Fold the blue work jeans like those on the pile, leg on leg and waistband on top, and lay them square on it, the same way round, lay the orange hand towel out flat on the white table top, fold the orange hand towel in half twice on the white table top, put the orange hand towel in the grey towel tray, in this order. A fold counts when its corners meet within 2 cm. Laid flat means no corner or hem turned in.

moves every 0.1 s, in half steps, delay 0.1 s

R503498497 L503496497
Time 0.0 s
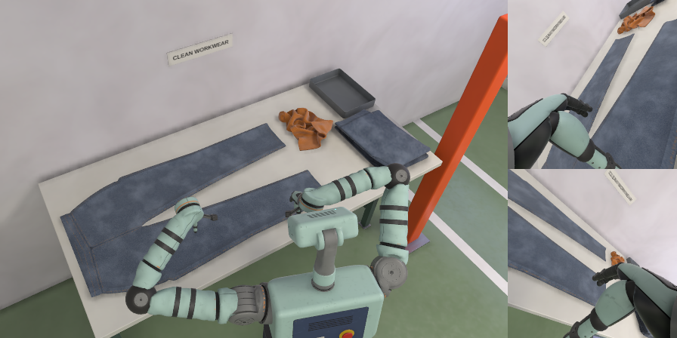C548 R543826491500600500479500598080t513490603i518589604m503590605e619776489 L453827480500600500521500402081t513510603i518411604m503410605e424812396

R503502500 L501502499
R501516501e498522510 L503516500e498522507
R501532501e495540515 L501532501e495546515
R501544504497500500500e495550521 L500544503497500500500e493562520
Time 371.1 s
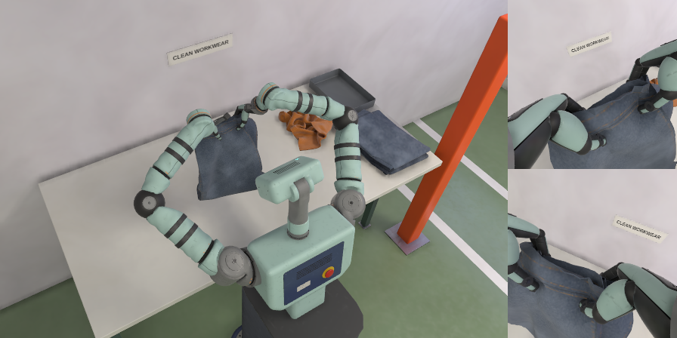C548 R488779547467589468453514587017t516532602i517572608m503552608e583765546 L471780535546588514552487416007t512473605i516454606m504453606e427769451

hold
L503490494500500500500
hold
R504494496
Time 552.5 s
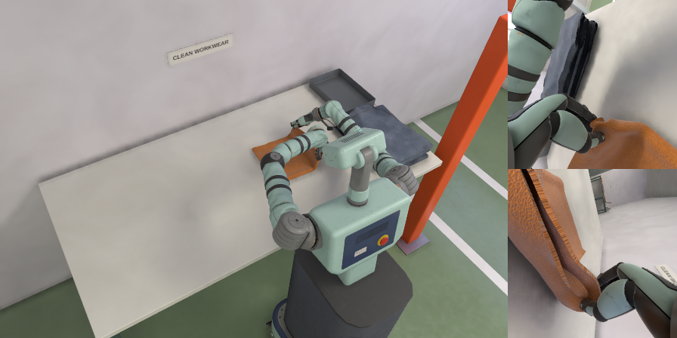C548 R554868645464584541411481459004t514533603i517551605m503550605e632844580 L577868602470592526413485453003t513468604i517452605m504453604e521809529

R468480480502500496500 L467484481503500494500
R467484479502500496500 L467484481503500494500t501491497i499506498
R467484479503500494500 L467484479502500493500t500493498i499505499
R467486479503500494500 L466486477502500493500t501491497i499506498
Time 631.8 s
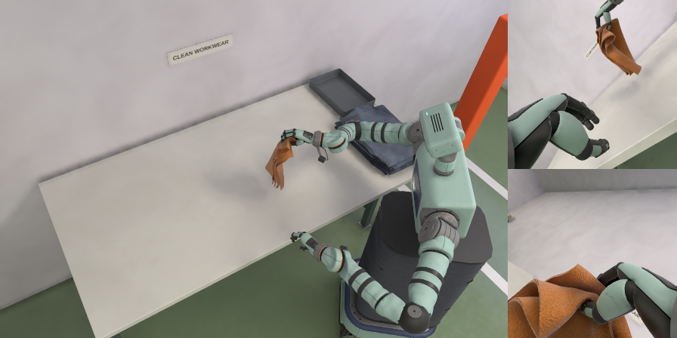C548 R534817567425564516438423514007t516530603i517550605m503549604e616842614 L547855475464586535562550440026t513480604i518441606m504441605e624818390

hold
hold
hold
hold
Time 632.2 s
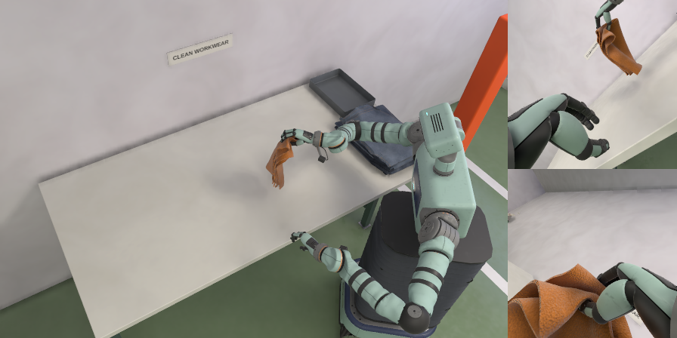C548 R534817567425564516438423514007t516530603i517550605m503549604e616842614 L547855475464586535562550440026t513480604i518441606m504441605e624818390

hold
hold
hold
R504496513500502500500
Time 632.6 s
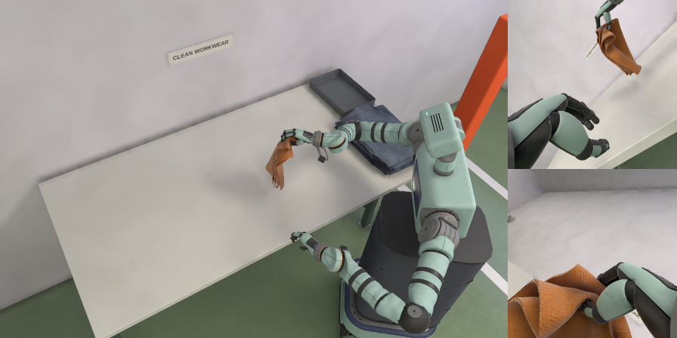C548 R534817567425564516438423514007t516530603i517550605m503549604e616842614 L547855475464586535562550440026t513480604i518441606m504441605e624818390

R507494526499504499500
R508490539499504499500
R509490551500506497500
R511490563499510496500e520490531
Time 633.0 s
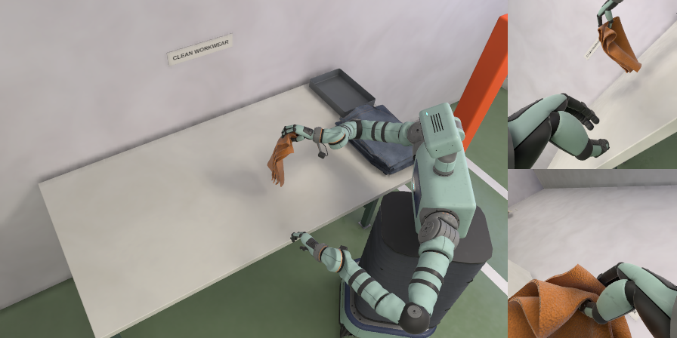C548 R535816574426565518437424516007t516530603i517550605m503549604e618842616 L547855475464586535562550440026t513480604i518441606m504441605e624818390

R514488571497512494500e522488534
R515486573497510494500e524488535
R516488574499510496500e527488535
R516488574499512496500e527488532
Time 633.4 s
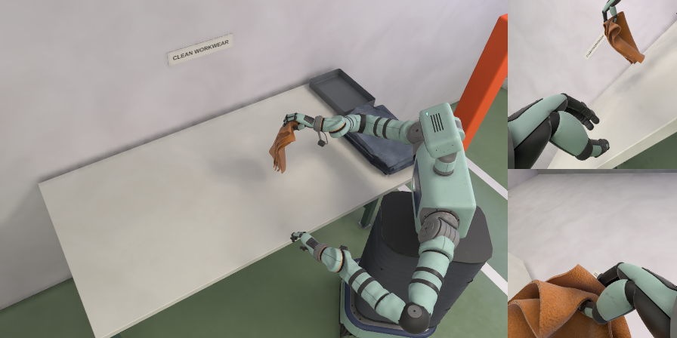C548 R537814590430568522435427522007t515530603i517550605m504549604e623840624 L547855475464586535562550440026t513480604i518441606m504441605e624818390

R518488573499512493500e527488530
R519490572499512493500e528488528
R518490570499512496500e530486530
R518492570499510496500
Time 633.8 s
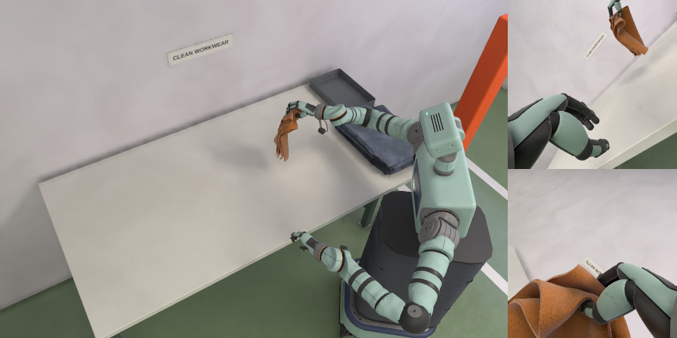C548 R541812606436571528435430528007t515530603i517550605m504549604e629837631 L547855475464586535562550440026t513480604i518441606m504441605e624818390

R519492572497510494500
R521492570497512494500
R522492569499512496500
R524492571499512496500
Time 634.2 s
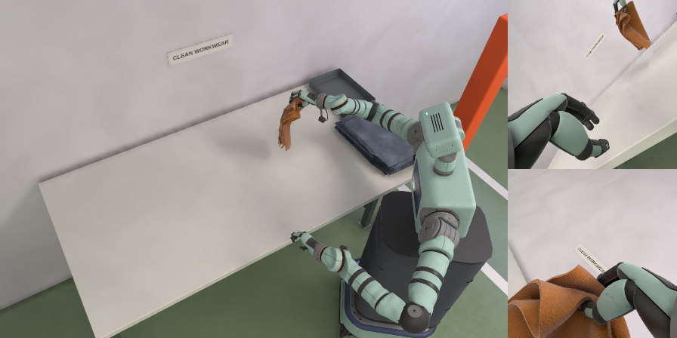C548 R545811622441574531434433535007t515529604i517550605m504549604e637834638 L547855475464586535562550440026t513480604i518441606m504441605e624818390

R523494573496512496500e533482521
R522494572496512496500
R522494572496512496500
R523494573496512496500
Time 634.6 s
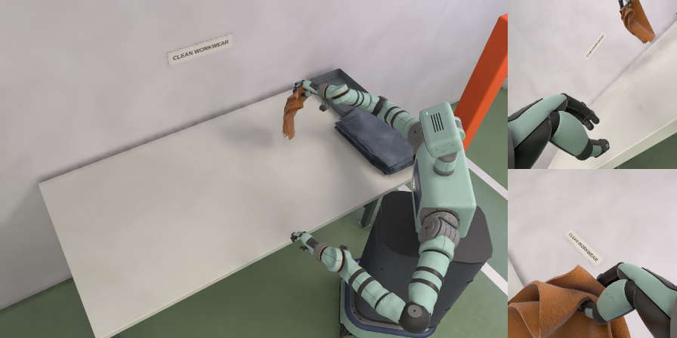C548 R550811639446577534435436542007t514529604i517550605m504549604e645831643 L547855475464586535562550440026t513480604i518441606m504441605e624818390

R523494573497512494500
R523494573497512494500
R525494572496512496500
R526494571496512496500
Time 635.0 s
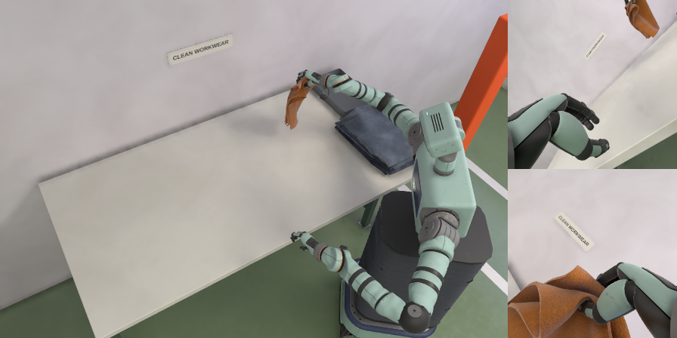C548 R554811656453580536437441550007t514529604i517549605m504549604e651828646 L547855475464586535562550440026t513480604i518441606m504441605e624818390

R528494569496512496500
R529496568497512494500e522480510
R531494567497512494500
R532494565496514496500
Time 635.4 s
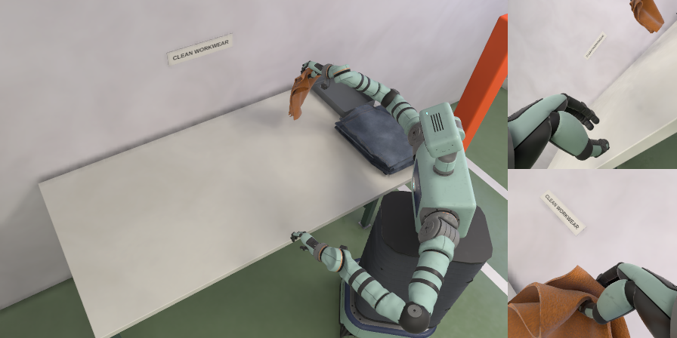C548 R560810671459583537439445557007t514529604i517549605m504549604e657824648 L547855475464586535562550440026t513480604i518441606m504441605e624818390

R534496564496514496500
R537496561497512494500
R540494559496512496500
R543494556496512496500
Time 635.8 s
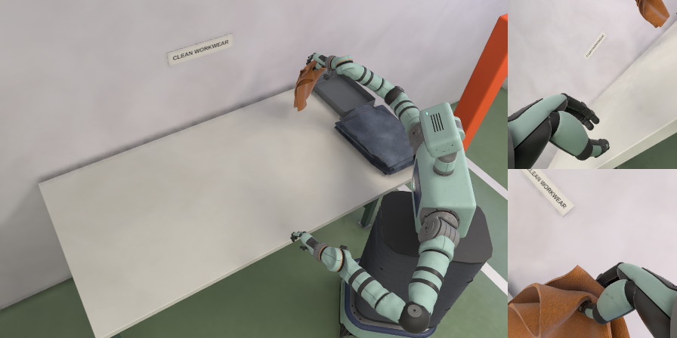C548 R568810686466586538443449564007t514529604i517549605m504549604e661821649 L547855475464586535562550440026t513480604i518441606m504441605e624818390

R544496554496510496500
R547496555496510496500
R547496555496510496500
R548498553494508497500
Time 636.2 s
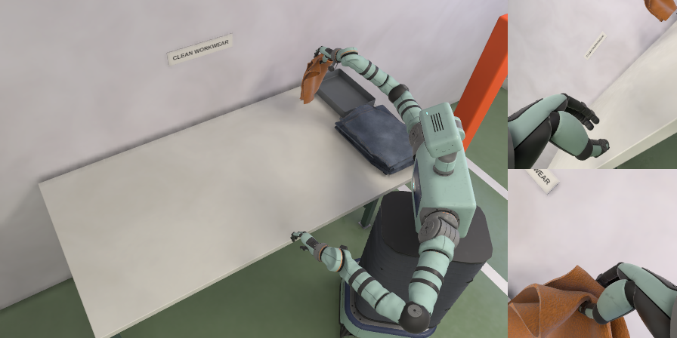C548 R578810699472588537447453570007t513529604i517549605m504549604e665819650 L547855475464586535562550440026t513480604i518441606m504441605e624818390

R548498553494508497500
R551498553496510496500
R553500552496510496500
R554500551496510496500
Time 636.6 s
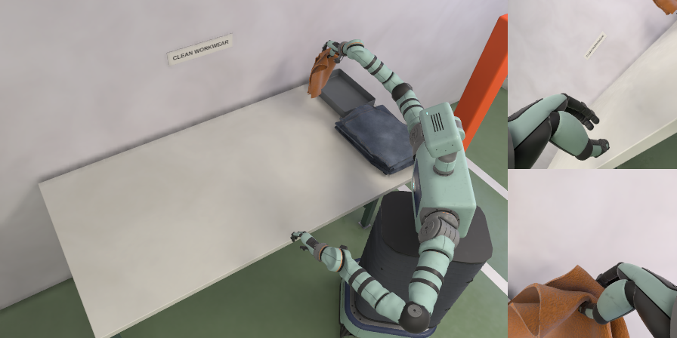C548 R588811712476591535450458576007t513529604i517549605m504549604e669817651 L547855475464586535562550440026t513480604i518441606m504441605e624818390

R556500549496510496500
R559498550496510496500
R557498548496510496500
R553500541494508497500
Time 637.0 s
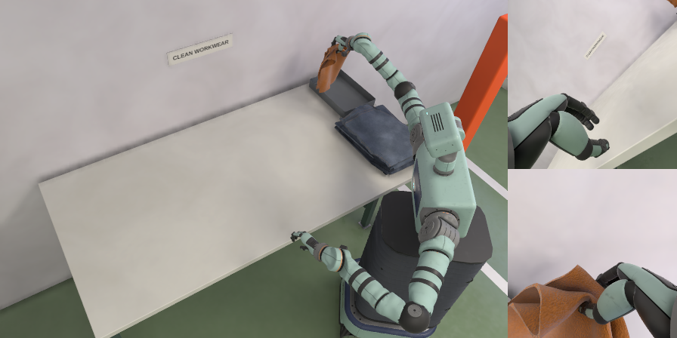C548 R601812723481593533454462581007t513529604i517549605m504549604e671815651 L547855475464586535562550440026t513480604i518441606m504441605e624818390

R547500533497506497500
R536498524499506499500
R525496515499504499500
R514496506
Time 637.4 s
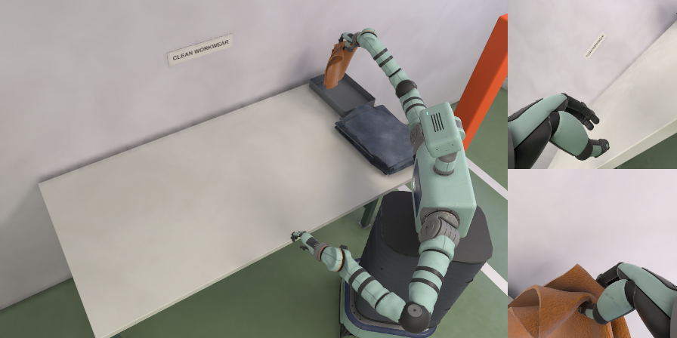C548 R610813731484594530457466584007t513529604i517549605m504549604e673814651 L547855475464586535562550440026t513480604i518441606m504441605e624818390

hold
hold
hold
hold
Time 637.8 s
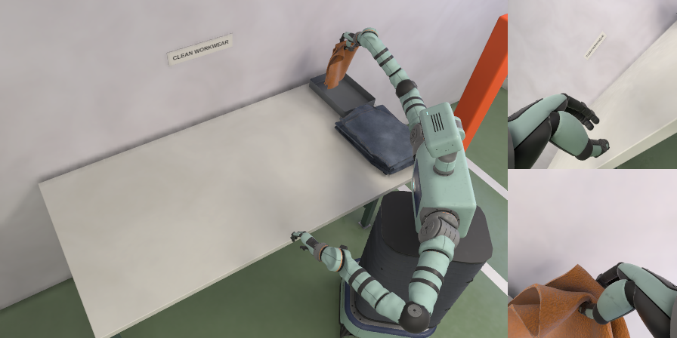C548 R610813732484594531457466584007t513528604i517549605m504549604e673813651 L547855475464586535562550440026t513480604i518441606m504441605e624818390

hold
R502494496
hold
R502494496
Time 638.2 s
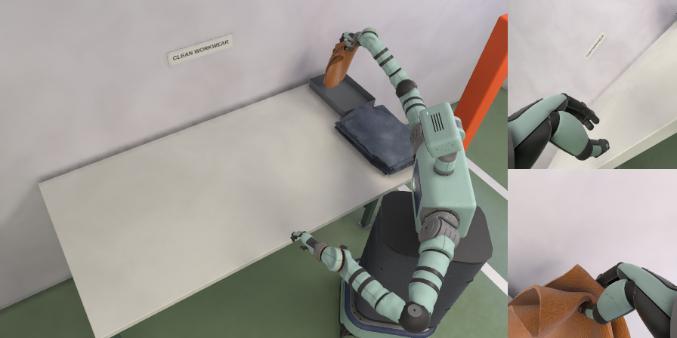C548 R610813731485594531457466584007t513528604i517549605m504549604e673813651 L547855475464586535562550440026t513480604i518441606m504441605e624818390

hold
hold
hold
hold
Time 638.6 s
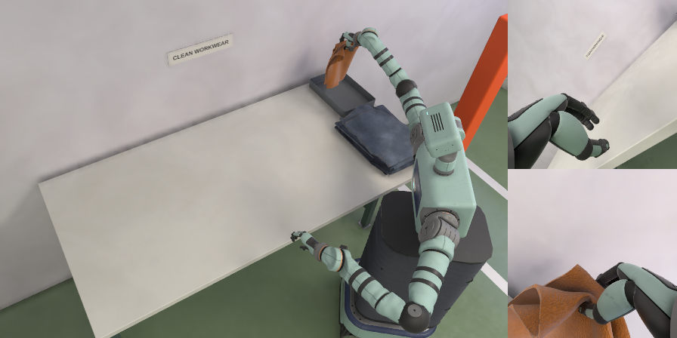C548 R610813731485594531457466584007t513529604i517549605m504549604e673813651 L547855475464586535562550440026t513480604i518441606m504441605e624818390

hold
hold
hold
hold
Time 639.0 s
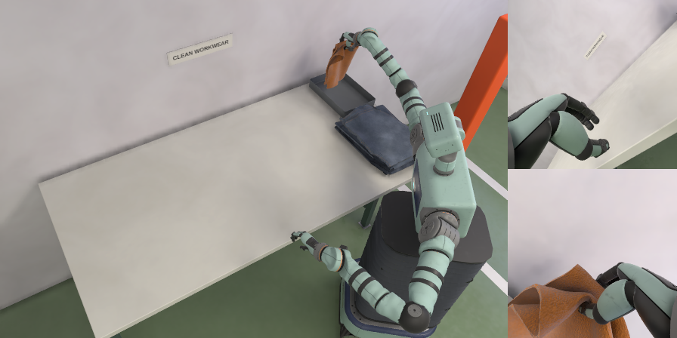C548 R610813731484594531457466584007t513529604i517549605m504549604e673813651 L547855475464586535562550440026t513480604i518441606m504441605e624818390

hold
hold
hold
hold
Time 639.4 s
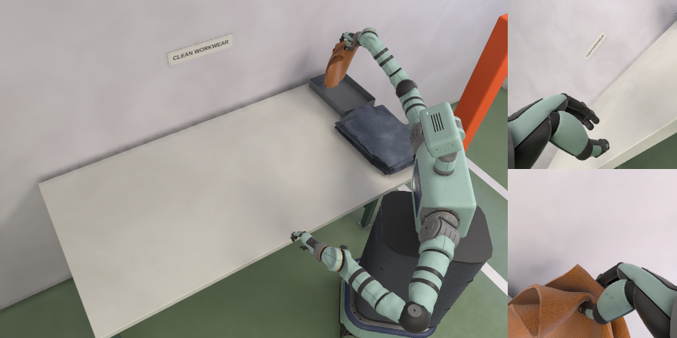C548 R610813731484594531457466584007t513529604i517549605m504549604e673813651 L547855475464586535562550440026t513480604i518441606m504441605e624818390

hold
hold
hold
hold
hold
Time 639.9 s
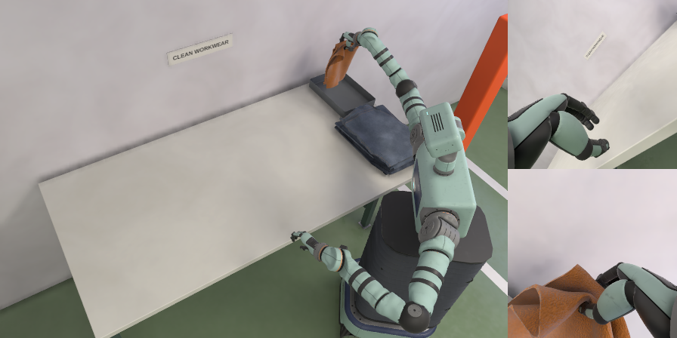C548 R610813731485594531457466584007t513529604i517549605m504549604e673813651 L547855475464586535562550440026t513480604i518441606m504441605e624818390

hold
hold
hold
hold
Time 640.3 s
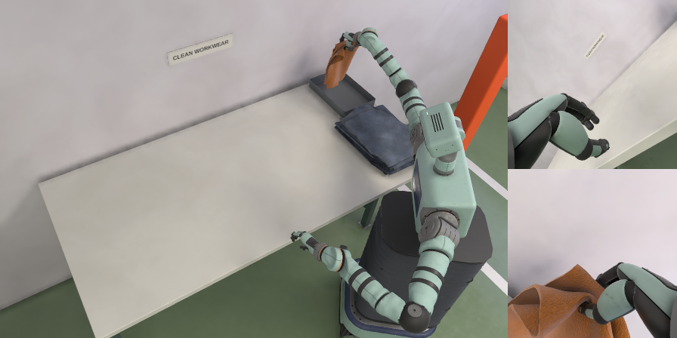C548 R610813731484594531457466584007t513529604i517549605m504549604e673813651 L547855475464586535562550440026t513480604i518441606m504441605e624818390

hold
R506496500500502500500
R508498506501502501500
R509500513504502502500
R512504519504502502500
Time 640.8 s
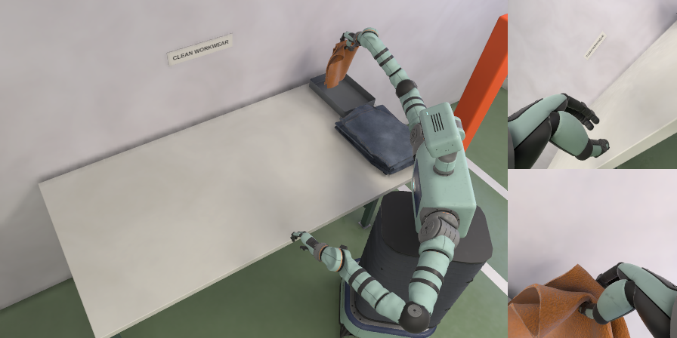C548 R611813733484594532458465584007t513529604i517549605m504549604e673813651 L547855475464586535562550440026t513480604i518441606m504441605e624818390

R513506520506502503500
R512506522508504503500
R506508522508504503500
R502512520508502503500
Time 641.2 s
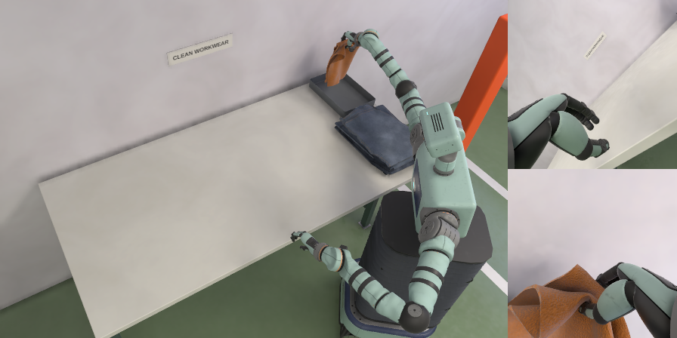C548 R613815738483592536461460583007t513529604i517549605m504549604e673814651 L547855475464586535562550440026t513480604i518441606m504441605e624818390

R499516517508504503500
R498516515508504503500
R498518515508504503500
R495520515508504503500
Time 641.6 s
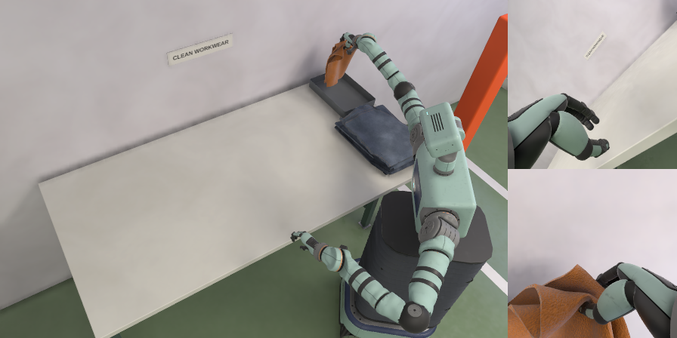C548 R612820743482589542464454581007t512529604i517549605m504549604e671816651 L547855475464586535562550440026t513480604i518441606m504441605e624818390

R494522514508504503500i500488496
R492522515508504503500
R491516517510502505500
R491514517510502505500t502518493m500494498
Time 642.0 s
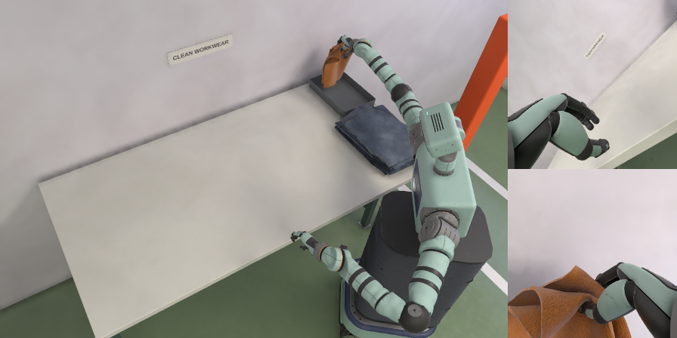C548 R610825747481586548468449580007t513529604i519548605m504549604e669819651 L547855475464586535562550440026t513480604i518441606m504441605e624818390

R491514517508504503500i498488495
R489510518508504503500
R489508518508504503500
R491506514507504502500
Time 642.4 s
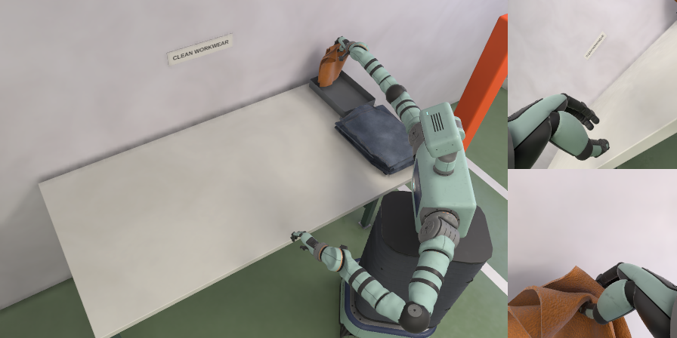C548 R607829752480582553471443577007t512529604i518548605m503549605e663820650 L547855475464586535562550440026t513480604i518441606m504441605e624818390

R492502510504502502500i499487495
R497498506504500502500
hold
hold
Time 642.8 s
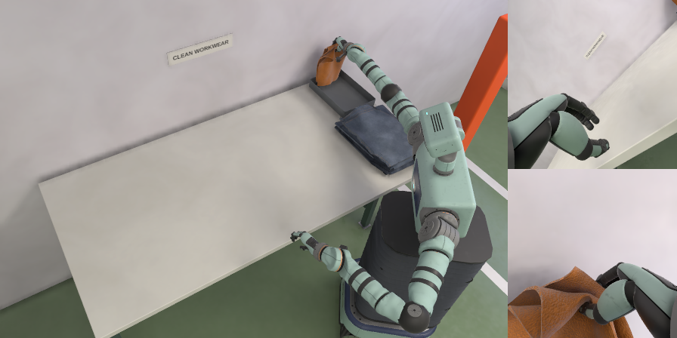C548 R605830755480580556472440575007t512529604i517548605m503549605e657818649 L547855475464586535562550440026t513480604i518441606m504441605e624818390

R503494497
hold
hold
hold
hold
